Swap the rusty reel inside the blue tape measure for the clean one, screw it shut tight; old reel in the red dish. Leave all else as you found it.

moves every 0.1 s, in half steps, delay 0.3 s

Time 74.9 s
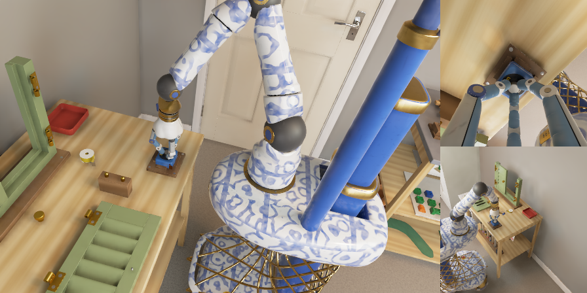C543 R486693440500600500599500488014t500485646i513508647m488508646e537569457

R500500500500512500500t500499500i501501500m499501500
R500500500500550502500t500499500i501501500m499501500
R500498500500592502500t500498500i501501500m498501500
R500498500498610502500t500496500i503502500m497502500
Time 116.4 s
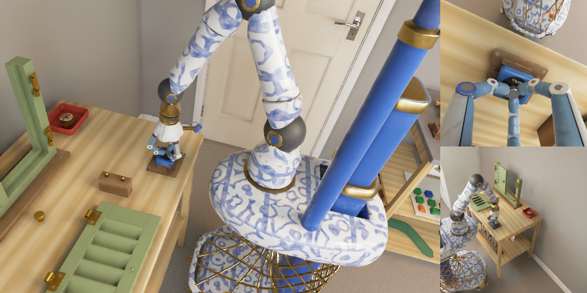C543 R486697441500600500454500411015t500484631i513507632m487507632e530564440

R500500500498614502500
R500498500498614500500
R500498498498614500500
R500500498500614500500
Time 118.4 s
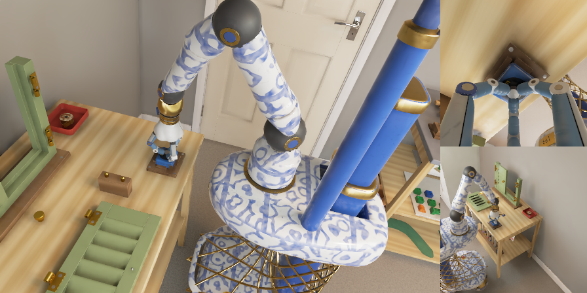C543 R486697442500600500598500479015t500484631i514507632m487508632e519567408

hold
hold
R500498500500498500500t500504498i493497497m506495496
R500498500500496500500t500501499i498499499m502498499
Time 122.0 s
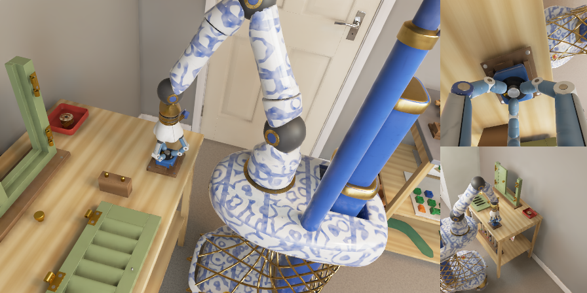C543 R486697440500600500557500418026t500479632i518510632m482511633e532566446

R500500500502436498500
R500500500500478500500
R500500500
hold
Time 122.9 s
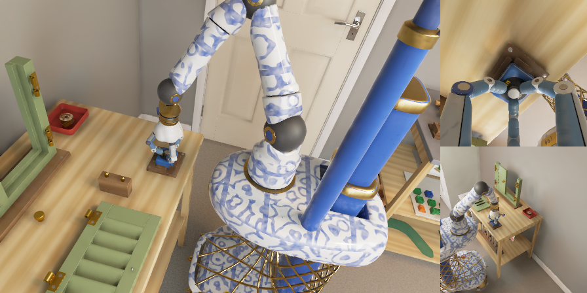C543 R486697440500600500599500487026t500479632i518510632m482511633e534569456

Rt500504500m505498500
Rt500499500i501500500m505498500
Rt500501498i496498498m503498497
Rt500504497i493496496m506496495
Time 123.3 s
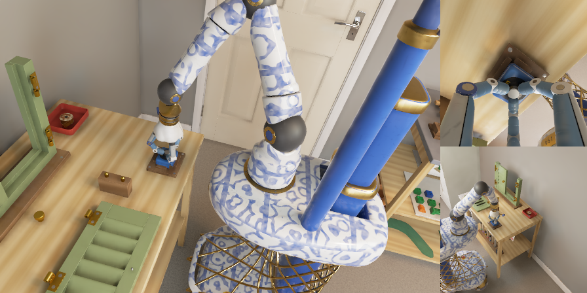C543 R486697440500600500599500487017t500484633i515509632m486508633e534569456

Rt500505497i492496495
R500498500500526500500
R500498500500572502500
R500500500500604502500m506497495
R500498500498614502500t500505497i492496495m507496495
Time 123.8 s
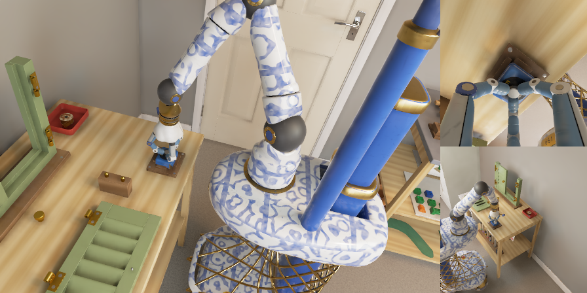C543 R486697440500600500599500484016t500484632i514508632m487507632e534569456

R500498500498616502500t500506497i491496495m508496495
R502498500498616502500i491495494m508495494
R500500500498614502500
R500500500498614500500
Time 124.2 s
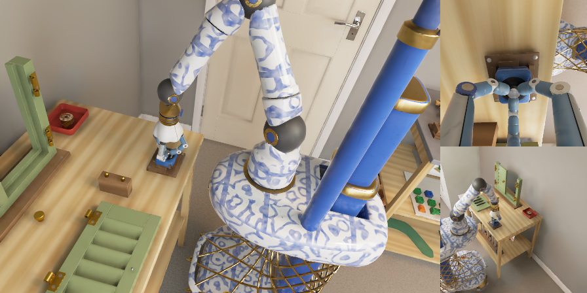C543 R486697441500600500558500419015t500484632i514508632m487507632e532567449

R500498500498614500500
R500498500500614502500
R500498500500612502500
R502500500498616500500
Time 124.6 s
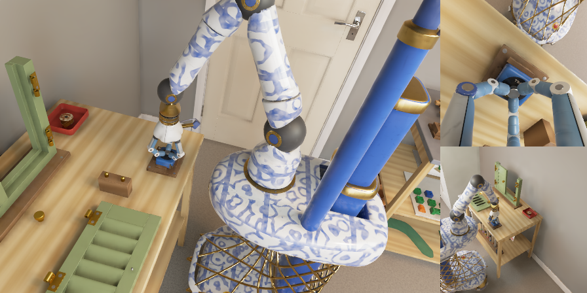C543 R486697441500600499473499404015t500484632i514507632m487507632e530565442

R502500500498616500500
R500500498498612502500
R500500498498612502500
R500500498498614500500
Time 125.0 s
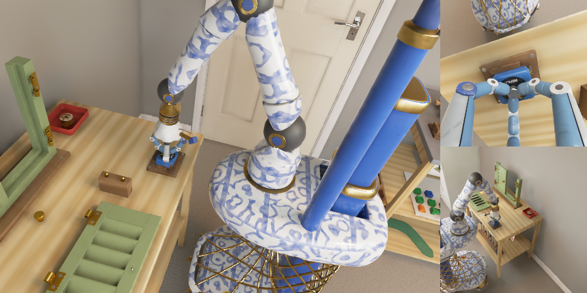C543 R486697441500600500408500460015t500484632i514507631m487507632e528564436

R500500498500614500500
R500500498500612502500
R500500498498612502500
R500500500498614500500
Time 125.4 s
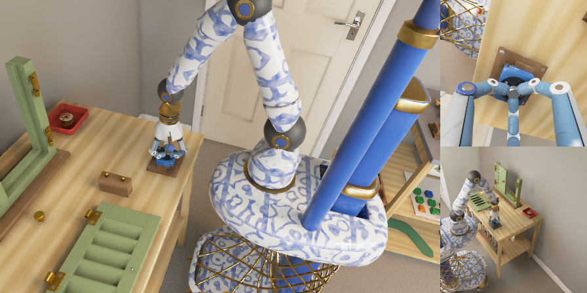C543 R486697441500600500411500546015t500484632i514507631m487507632e526563430

R500500500498614500500
R500500498500614500500
R500500500500614500500
R500500500498616500500
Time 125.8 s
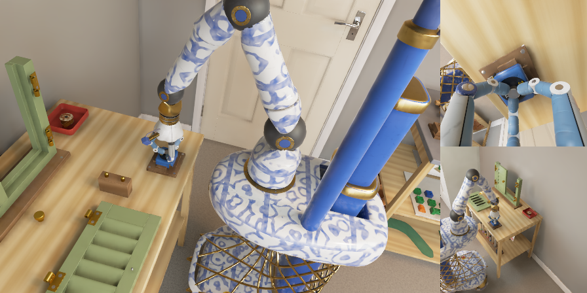C543 R486697441500600500479500598015t500484632i514507631m487507632e524563424

R500500500498614500500
R500500500500614500500
R500500498500614500500
R502500498500614500500
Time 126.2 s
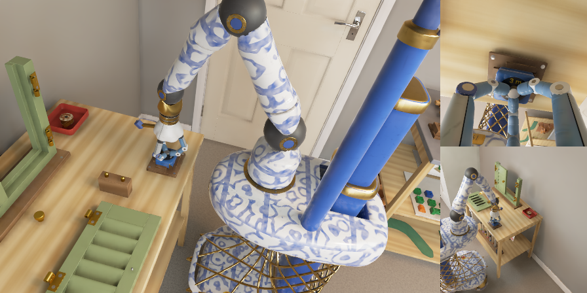C543 R486697442500600499563500577015t500484632i514507631m487507632e522564418

R502500500500614498500
R500500500498614498500
R500500500500588500500
R500500500500542500500
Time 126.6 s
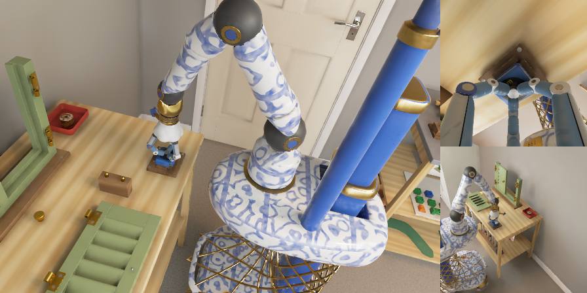C543 R486697442500600500600500501015t500484632i514507631m487507632e520566411

hold
hold
R502498500t500505497i493497496m506496496
R502496500500496500500t500502499i497499499m502499499
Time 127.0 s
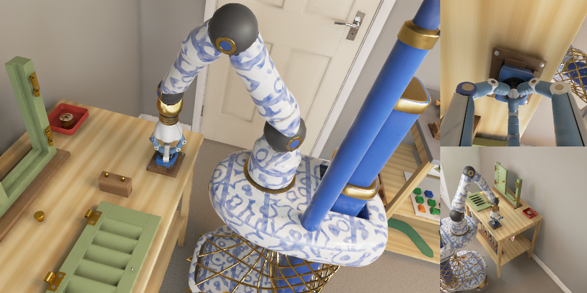C543 R486697442500600500587500451015t500484632i514507631m487507632e517568405

Rt500499500i501500500m499500500
R500498500500490500500t500498500i501500500m499501500
R500500500500448500500i502501499m499501499
R500500500502406500500t500498499i502501499m498501499
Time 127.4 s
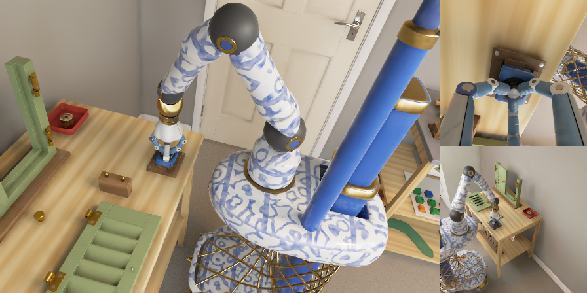C543 R486697442500600500588500452016t500484632i515508632m487507632e518568405

R500498500502388500500t500497500i503502500m497502500
R500498500500384500500i502501500
R500498502500386502500i501501501m497502501
R500498500500386502500
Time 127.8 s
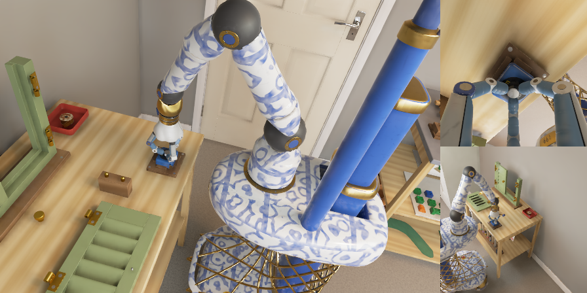C543 R486697442500600500600500499021t500481632i517509631m485508632e519567408

R500500500502386500500
R500500500502386500500i500501500m499501500
R500498500500388500500
R500498500500386498500
